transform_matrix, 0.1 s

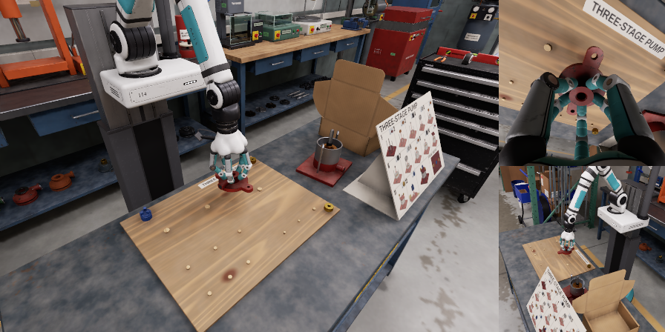R 520 35 104, 10 1 -100, 47 88 5, 33, tips 0 -24 146, 23 -7 146, 14 19 146, -15 20 147, -24 -8 146. Base. Camera 1030 -377 609, -59 56 -59, 68 73 1
matrix: -0.879 0.467 0.097 0.520 0.470 0.883 0.010 0.035 -0.081 0.054 -0.995 0.104; gripper: 0.033; thumb: 0.000 -0.024 0.146; index: 0.023 -0.007 0.146; middle: 0.014 0.019 0.146; ring: -0.015 0.020 0.147; little: -0.024 -0.008 0.146
base: 0.000 0.000 0.000

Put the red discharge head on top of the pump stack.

matrix: -0.935 0.287 0.207 0.531 0.300 0.953 0.034 0.078 -0.188 0.094 -0.978 0.128; gripper: 0.018; thumb: 0.000 0.002 0.131; index: -0.012 0.003 0.121; middle: -0.007 -0.009 0.122; ring: 0.007 -0.010 0.122; little: 0.011 0.003 0.122
